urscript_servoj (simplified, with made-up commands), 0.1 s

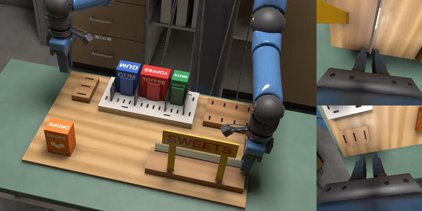R joints 0 29 79 0 -108 73, 601 -220 154, 0 0 -100, 96 29 0, 20. L joints 22 33 55 4 -89 85, 591 401 61, 2 -6 -100, -96 -28 0, 20. Torso joints 830. Base. Camera 1453 538 1078, -64 -32 -70, -49 87 5
right: servoj([0.0083, 0.5031, 1.3822, 0.0000, -1.8850, 1.2711])
right: rq_move(200)
left: servoj([0.3762, 0.5754, 0.9661, 0.0677, -1.5465, 1.4811])
left: rq_move(200)
set_torso([0.830])
set_base([0.000, 0.000, 0.0000])

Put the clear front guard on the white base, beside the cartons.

right: servoj([0.0083, 0.5034, 1.3813, 0.0000, -1.8847, 1.2711])
left: servoj([0.3758, 0.5782, 0.9594, 0.0675, -1.5432, 1.4812])
left: rq_move(255)
set_base([0.000, 0.000, 0.0002])
